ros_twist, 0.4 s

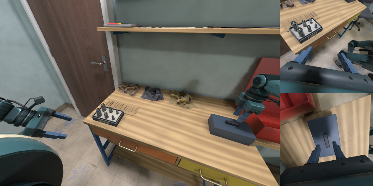R 631 -334 911, 0 0 -100, -100 5 0, 40. L 265 445 928, 44 -55 -71, -78 -62 -1, 90. Base. Head 20 34. Camera 112 30 1312, 77 28 -56, 34 -94 0

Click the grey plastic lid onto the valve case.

right_twist: {linear: {x: -0.001, y: -0.003, z: -0.075}, angular: {x: 0.00, y: 0.00, z: 0.00}}
right_gripper: {position: 0.032}
left_twist: {linear: {x: 0.000, y: 0.000, z: 0.000}, angular: {x: 0.00, y: 0.00, z: 0.00}}
left_gripper: {position: 0.090}
cmd_vel: {linear: {x: 0.000, y: 0.000}, angular: {z: 0.000}}
head: {pan: 0.00, tilt: 0.00}
